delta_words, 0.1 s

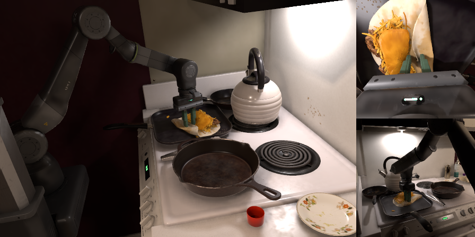R -8 526 1049, -2 100 -1, -88 -2 -47, 24. Camera 557, -5 43 90, 99 10 0

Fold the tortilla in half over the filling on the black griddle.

R left 1 down 1 tipaway 1 tipright 1 close 12
